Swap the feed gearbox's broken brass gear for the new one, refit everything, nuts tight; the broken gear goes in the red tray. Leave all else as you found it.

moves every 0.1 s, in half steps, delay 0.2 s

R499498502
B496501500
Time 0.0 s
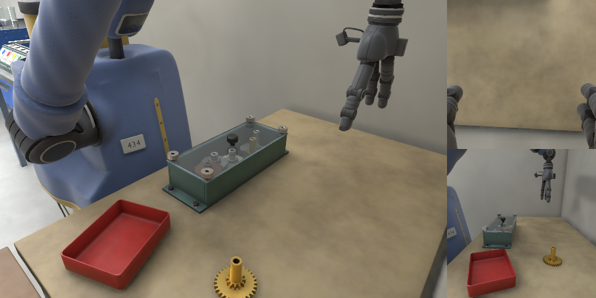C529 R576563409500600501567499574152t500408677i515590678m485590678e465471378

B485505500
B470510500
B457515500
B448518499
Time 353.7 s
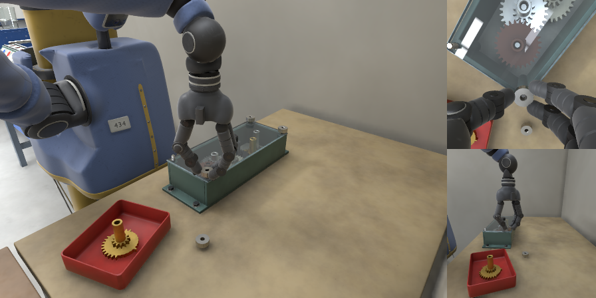C529 R489590392500600500597500475017t500480676i515519677m485519678e389491350

R501498502500468500500t500498500i500502500m500502500e490474523
R500494500500432500500t500496500i500503500m500503500e489476521
R500494500500410500500t500496500i500504500m500504500
R500496500500404500500t500496500m500504500e492488510
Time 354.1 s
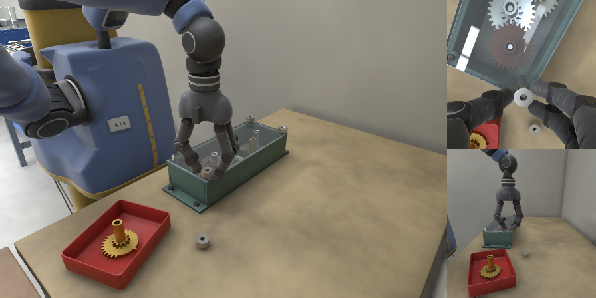C529 R489590392500600500597500474021t500477677i515521678m485521678e387485355

R500498500500402500500
R500498500501404502500i500502500e494490510
R500498500501406502500e500502500
R502496501500406500500
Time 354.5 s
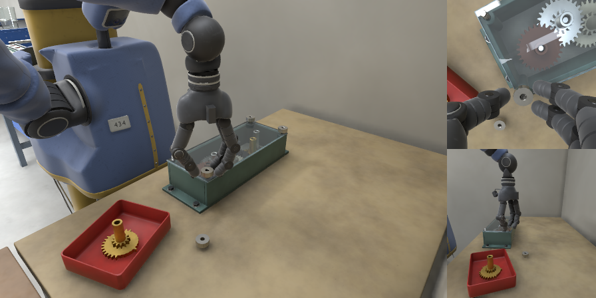C529 R489590392500600500591500542029t500473677i515524678m485525678e386481358

R502498501500402500500e498494507
R502498501500400500500
R501496504501400502500e498484515
R503498503501402502500
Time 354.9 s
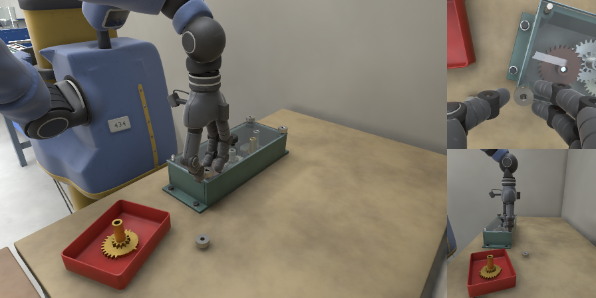C529 R490590391500600500543500590030t500473677i515526678m485525678e385480359

R503498503500400500500e498484517
R502498501500400500500
R501496504500400500500e496484517
R503498503500400500500
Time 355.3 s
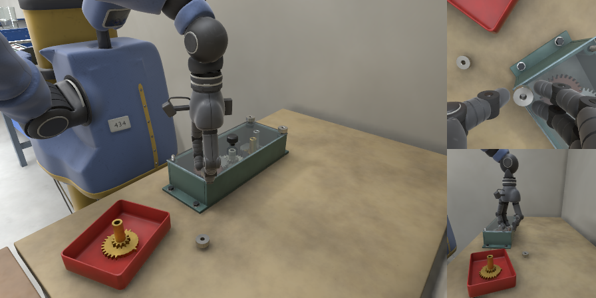C529 R490590391500600500472500596030t500473677i515526678m485525678e385477363

R503496503500400500500e497484519
R501496504500402500500
R500498506500402500500e497484519
R500498506500400500500
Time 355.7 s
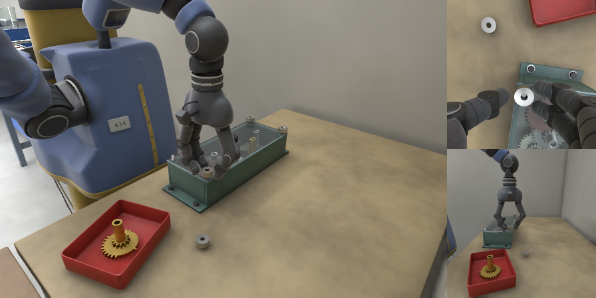C529 R491590391500600500415500553030t500473677i515526678m485525678e385473368

R499498504501400502500e497484521
R499498504501400502500
R499498504500400500500e495484522
R500496506502400499500
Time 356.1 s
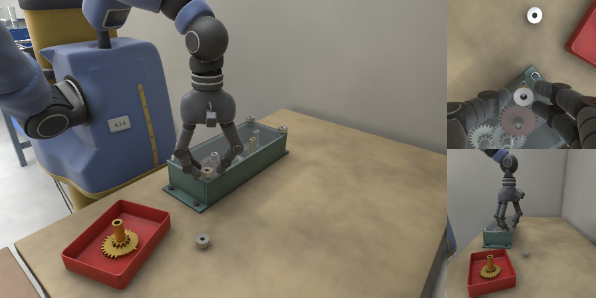C529 R491590392500600500400500493030t500473677i515526678m485525678e385469372

R497496505502400499500e495484522
R499498504500400500500
R497498503500400500500
R497498503500400500500t500504500i500497500m500496500e498484523
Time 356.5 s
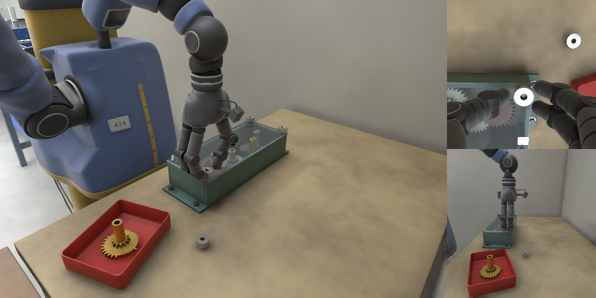C529 R490590392500600500437500423030t500473677i515526678m485525678e384466377

R497498503500400500500t500505500i500490500m500495500
R499498504500400500500t500505500i500496500m500495500e499484527
R499500502501426502500t500505500i500495500m500494500
R499498502500464500500t500501500i500499500m500499500
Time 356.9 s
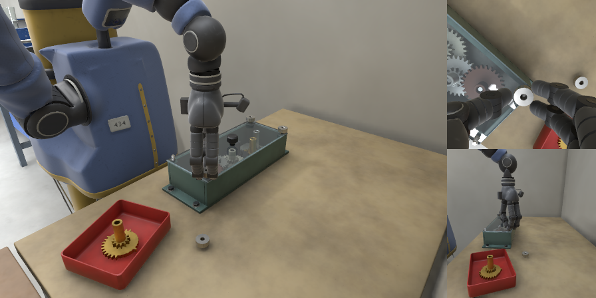C529 R490590393500600500495500400024t500476677i515522678m485523678e383462383

Rt500505498i500495498m500496498
Rt500509496i500491497m500494497
Rt500511495i500490496m500492496
Rm500492497
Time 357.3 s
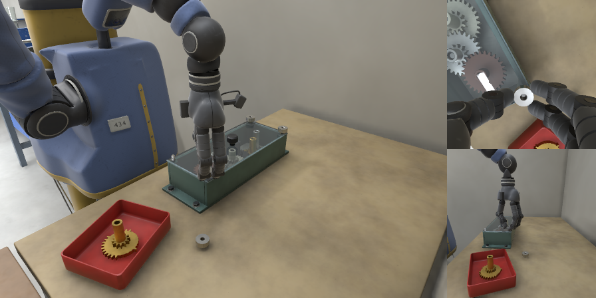C529 R490590393500600500529500404019t500479677i515520678m485520678e383460386

Rt500511496i500490497
R501494504
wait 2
R503494503500540500500e504534443
R503494503500580500500e505550422
R504496501500600500500
R503496503498602501500
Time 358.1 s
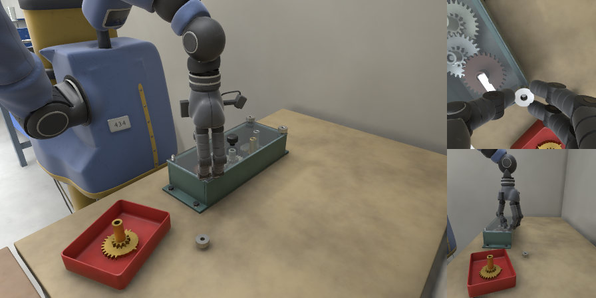C529 R490590393500600500519500402017t500481676i515520678m485520678e383463382

R503496503498602501500e506520474
R502496501500600500500
R502496501499600498500e504518474
R502496501498600501500
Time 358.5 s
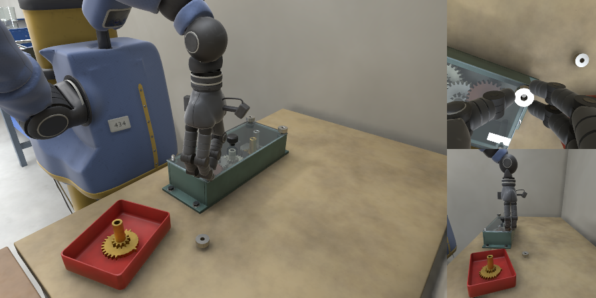C529 R490590393500600500457500409017t500480676i515519678m485520678e384469373

R501496502498600501500
R500496500498600501500e502520477
R500496500500600500500
R501496502500602500500e503518479
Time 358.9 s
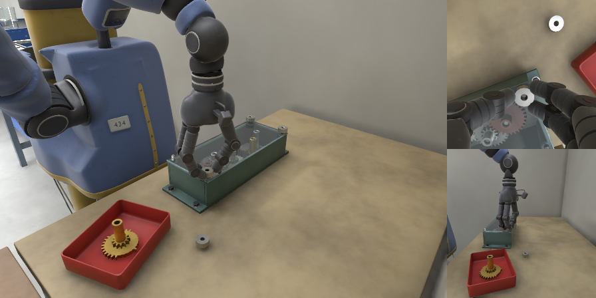C529 R491590392500600500405500469017t500480676i515520678m485520678e385473368

R498496501498600501500
R499496502498600501500e503518481
R499496502500600500500
R499496502499600498500e501520479
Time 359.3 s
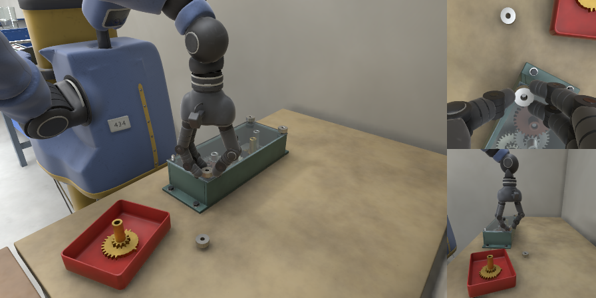C529 R491590391500600500409500540017t500480676i515519678m485520678e386476364

R499496502498600501500
R499496502498600501500e504516483
R499498502500600500500
R497496505500600500500e499518482
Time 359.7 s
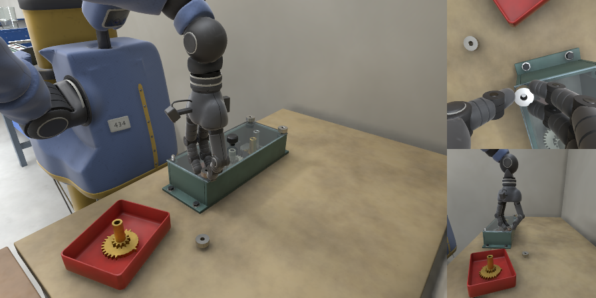C529 R490590391500600500458500591017t500480676i515519678m485519678e386480360

R499496504500600500500
R499496504498600501500e502516485
R499496504499600498500
R499496504499600498500e500516484
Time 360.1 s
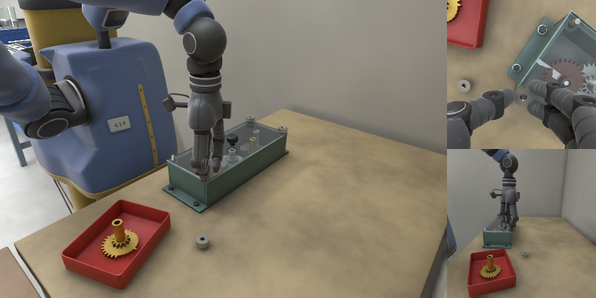C529 R490590391500600500529500596017t500480676i515519678m485519677e387483356

R499496504500600500500
R500496506500600500500e505514486
R500496506500600500500
R500496506500600500500e503516487
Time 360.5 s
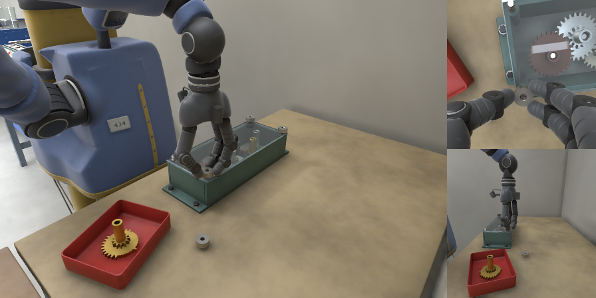C529 R489590391500600500580500560017t500479676i515519678m485519677e387486354

R502498506500600500500
R502496506498592499500t500508498i500494498m500495499e504512491
R502496506498554499500t500502499i500498499m500498499e498500501
R501496504500508500500t500499500i500501500m500501500e491482515
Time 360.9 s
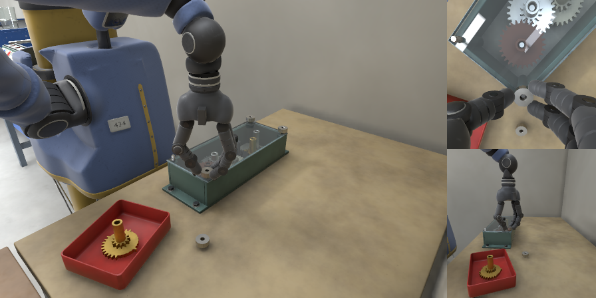C529 R489590392500600500599500483017t500479676i515518678m485519677e388489351

R499496502502462499500t500498500i500502500m500502500e485472522
R499494502500430500500t500497500i500504500m500503500
R498494501500414500500t500496500i500504500m500504500e491486513
R500498500500408500500t500497500
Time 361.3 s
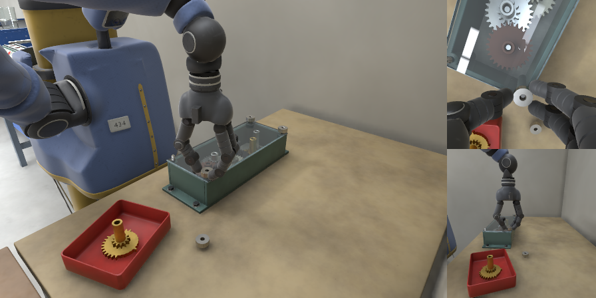C529 R489590392500600500596500470021t500477677i515520678m485521678e387486354

R499498498500404500500i500503500e492490510
R502498499500402500500m500501500
R502496501500404500500m500501500e495486514
R502498501501406502500i500501500
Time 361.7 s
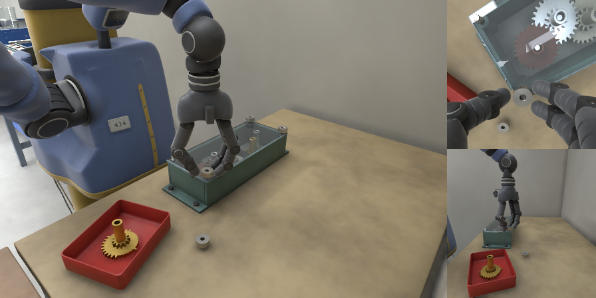C529 R489590392500600500594500535028t500474677i515524678m485524678e386483357

R501496502501406502500t500499500e500500500
R501498502500404500500
R502498499500400500500e498494507
R502496501500398500500
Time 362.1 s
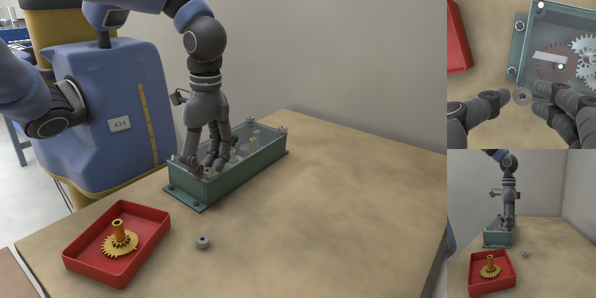C529 R490590392500600500550500587029t500474677i515525678m485525678e386481359

R503496503500398500500e498484517
R503498505500398500500
R503498503500398500500e499484519
R501498504500400500500
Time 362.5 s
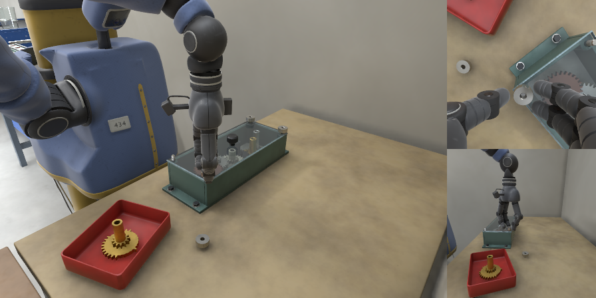C529 R490590391500600500479500598030t500473677i515525678m485525678e385478362

R501496504500400500500e498484517
R502498506500398500500
R502496506500398500500e499482521
R499498504500398500500
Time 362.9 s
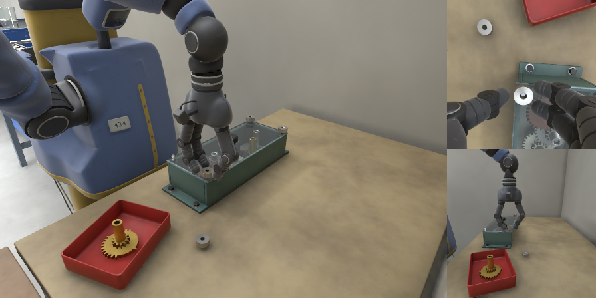C529 R491590392500600500419500559030t500473677i515525678m485525678e385475366

R499496504500398500500e497484521
R499498504500400500500
R500498506501398502500e497484521
R497498505501398502500
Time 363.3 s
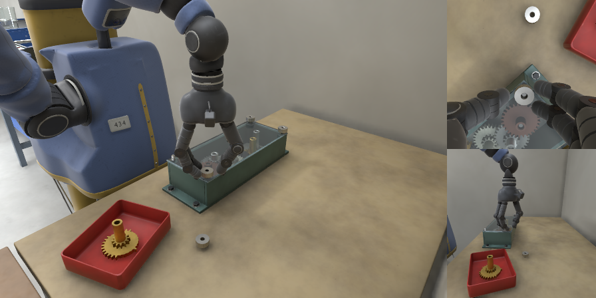C529 R491590392500600500401500489030t500473677i515525678m485525678e385471370

R499496504500398500500e496484524
R497498503502400499500
R497498503500398500500e496484524
R497498503500398500500t500505500i500495500m500496500
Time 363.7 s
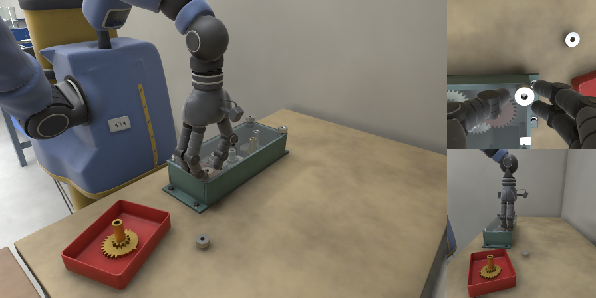C529 R491590393500600500434500425030t500473677i515525678m485525678e384467376

R497498505500398500500m500495500e498482525
R499500502500404500500t500505500i500495500
R499498502500436500500t500505500i500495500m500495500
R499498502500474500500t500501500i500499500m500499500
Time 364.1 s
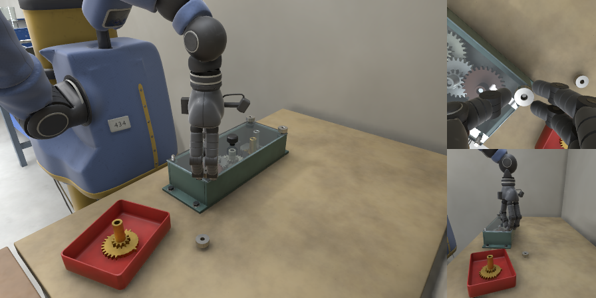C529 R490590393500600500502500400024t500476677i515522678m485523678e383463381

Rt500505498i500496498m500496498
R501498502500500500500t500507497i500494498m500494498
Ri500494498
R501498504500504500500t500508497i500494498m500494498
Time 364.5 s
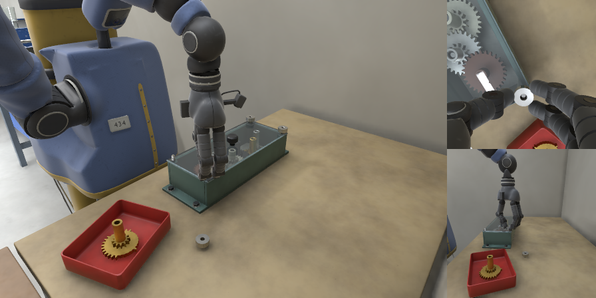C529 R490590393500600500530500405018t500479677i515520678m485520678e383462383

R501498504500536500500e505536447
R503498503500572500500i500494498e508560413
R502498501500594500500t500508497i500492497m500492497
R503498503498602501500t500510496m500491497
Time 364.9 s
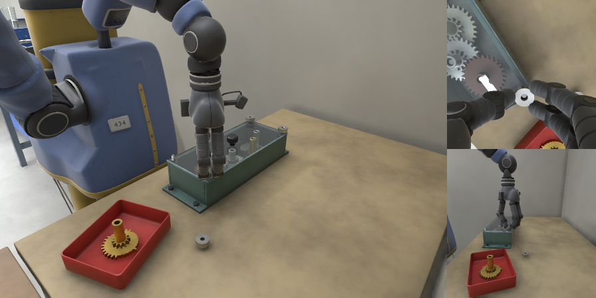C529 R490590393500600500514500401017t500481676i515519678m485521678e383464379

R503498503498604501500t500511496i500492498
R503498503500602500500e504522474
R501498502499602498500i500491497
R501498502498604499500
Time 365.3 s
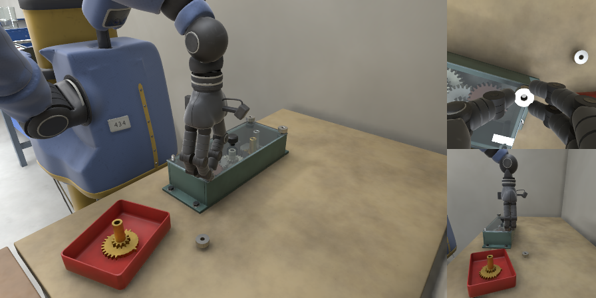C529 R490590393500600500452500412017t500481676i515519678m485520677e385472368

R501498502498602501500e507518478
R501498502500602500500
R501498502500602500500e505518480
R501498502500602500500
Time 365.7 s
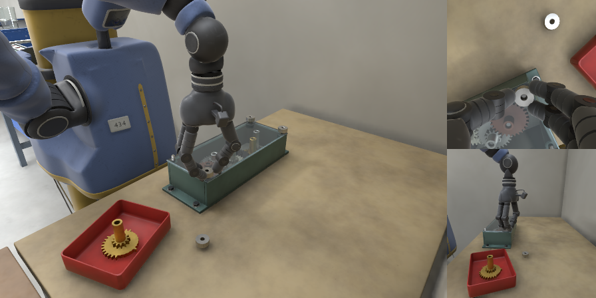C529 R491590392500600500403500476016t500481676i515519678m485520677e386476364

R499498502498602501500
R499498502498602501500e503520481
R499498502500602500500e502514485
R499498502500600500500e497504495
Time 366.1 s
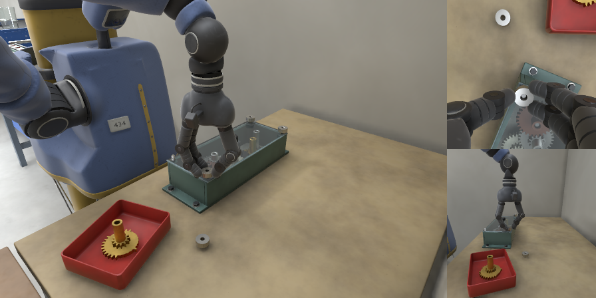C529 R491590391500600500412500548016t500480676i515519678m485519677e387480360

R499498504499596498500
R499498504498596501500e501512487
R499498504500598500500
R499498504500600500500e502516483
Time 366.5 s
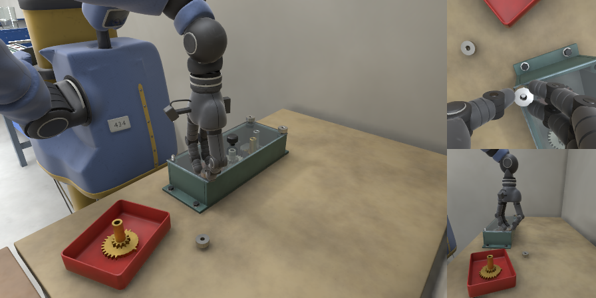C529 R490590391500600500465500594016t500480676i515518678m485519677e386482358

R499498504500600500500
R499498504498598501500e502516485
R499498504498598501500
R499498504499596498500e502518483
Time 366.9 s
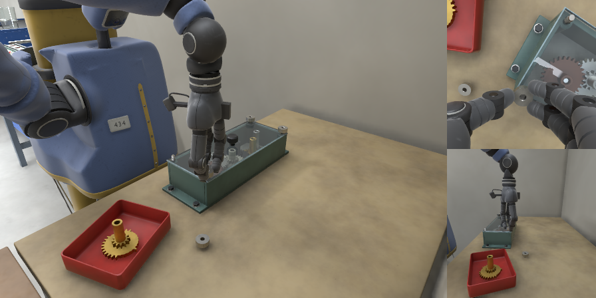C529 R490590391500600500536500593016t500479676i515518678m485518677e387484355

R499498504499598498500
R499498504500598500500e502516485
R500498506500598500500
R500498506500598500500e503516487
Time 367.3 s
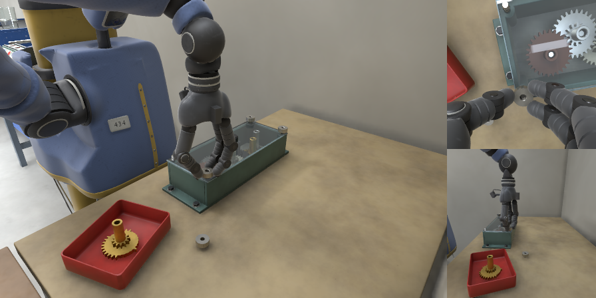C529 R489590392500600500588500548016t500479676i515518678m485519677e388487353

R500498506499598498500
R500498506498596499500t500510496i500494498m500494498e503514489
R500498506500568500500t500505498i500497499m500497499e501506496
R501498504500528500500t500499500i500500499m500500499e496492507
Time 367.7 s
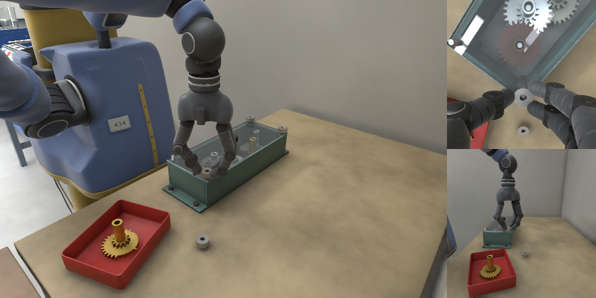C529 R489590392500600500598500479016t500480676i515518678m485519677e389490350

R501498502500478500500t500498500i500501500m500501500e487474522
R499496502500436500500t500497500i500503500m500503500
R499494502500412500500t500496500i500504500m500504500e489482515
R500496500500404500500m500503500
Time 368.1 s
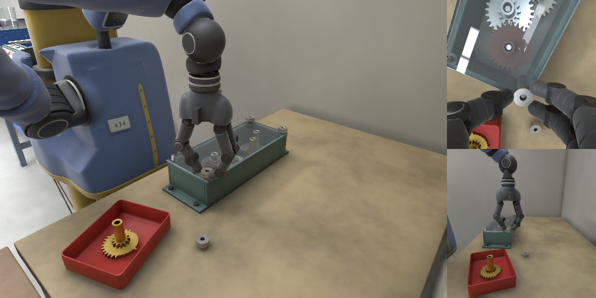C529 R489590392500600500596500471020t500478676i515520678m485521677e388488353

R500498500500402500500e493486512
R502498499501400502500t500499500i500503500
R502496499501400502500t500499500e495488512
R502498499502402499500m500501501e492488510
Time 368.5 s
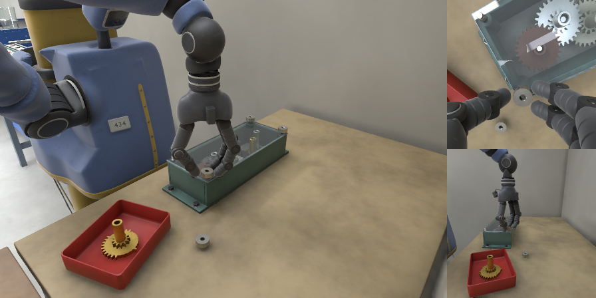C529 R489590392500600500592500539027t500474676i515523677m485524677e387484356

R500498500500406500500
R501498502500406500500e500500500
R503498503500404500500
R502498501500402500500i500500501
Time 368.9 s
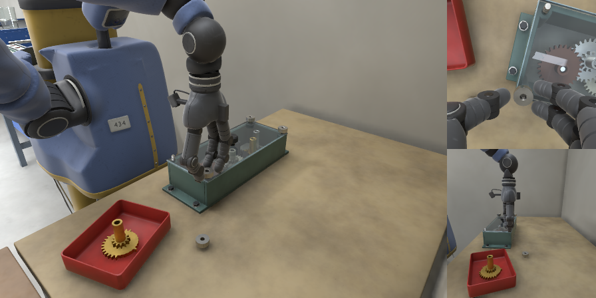C529 R490590391500600500545500589029t500473676i515525678m485525678e386481359

R503496503500402500500e499488513
R501496504500400500500
R503496503500400500500e498484517
R503498503500400500500
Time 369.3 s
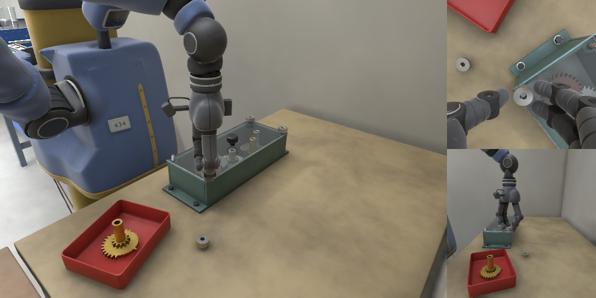C529 R490590391500600500476500597030t500473676i515525678m485525678e386480360

R501498504500400500500e500484516
R501498504500400500500
R502498506500400500500e499484519
R502498506500402500500
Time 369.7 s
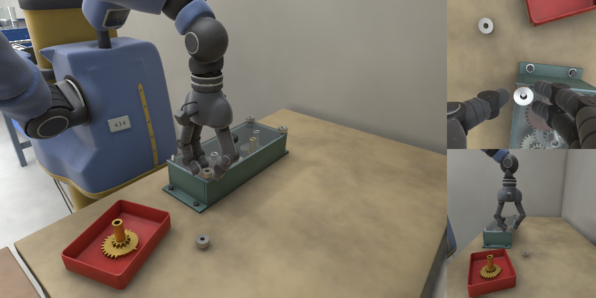C529 R491590392500600500417500556029t500473676i515525678m485525678e386476364

R500496506500400500500e497484521
R499496504500400500500
R499498504500400500500e497484519
R497498505501400502500
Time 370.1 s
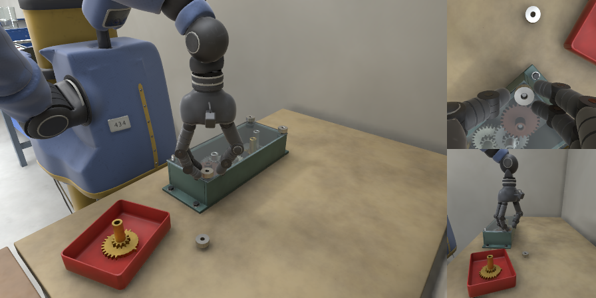C529 R491590392500600500400500497029t500473676i515525678m485525678e385472368

R497498505501400502500e495484522
R499498504500402500500
R499496504502400499500e493486520
R497496503500400500500t500501501i500497500m500498500
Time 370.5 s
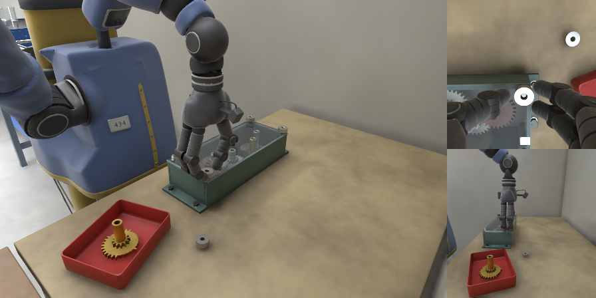C529 R490590393500600500434500425029t500473676i515525678m485525678e385469373

R497498503500400500500t500504501i500494500m500495500
R497500503500400500500t500505500m500495500e497486521
R498500501500418500500t500506500i500494500m500494500
R499498502500456500500t500506500i500499500m500500499
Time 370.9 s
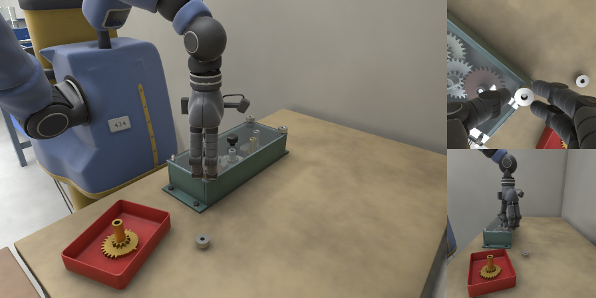C529 R490590393500600500500500400024t500476677i515522679m485522678e384465378

Rt500503499i500496499m500498499
Rt500507497i500493497m500494498
Rt500511495i500489496m500490497
R501498504500518500500t500516492i500485494m500486495e503518470
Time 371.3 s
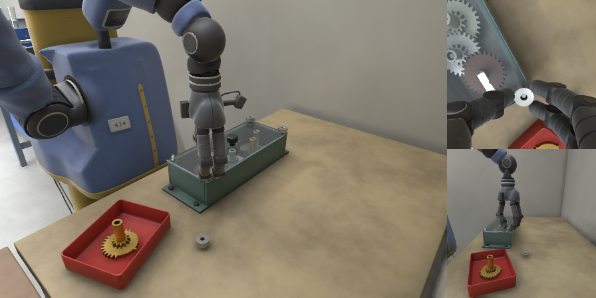C529 R490590393500600500529500404019t500479677i515521679m485521678e383463381

R503498503500554500500t500524488i500480491m500481492e509552423
R503498503500584500500i500479491m500480492e510560419
R502496501500598500500t500524489i500479492m500479492
R503496503498602501500
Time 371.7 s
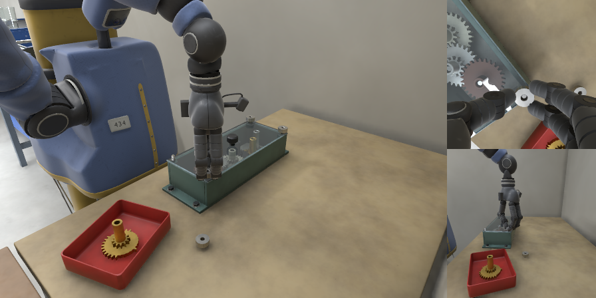C529 R490591393500600500504500400016t500481676i515519678m485519677e384468374

R503496503498602501500e506518476
R502496501500602500500
R501496502499602498500e503518479
R501496502498602499500
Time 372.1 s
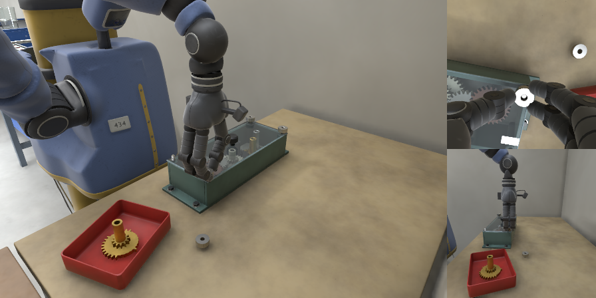C529 R491591392500600500437500423016t500481676i515519678m485519678e386474366

R501496502498600501500
R501498502500600500500e505520480
R501498502500602500500
R499496502500602500500
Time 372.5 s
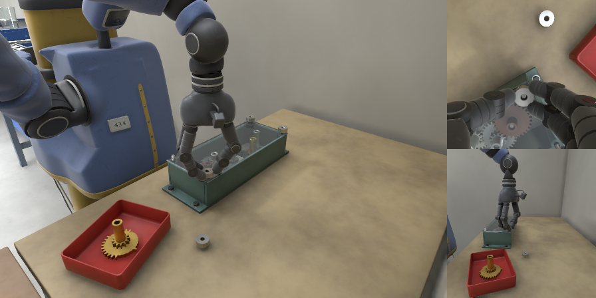C529 R491591392500600500401500485015t500481676i515519678m485519678e387478362

R499498502500598500500e503518481
R499496502498594501500e499502498
R499496502498594501500e499500498
R499498502498598499500
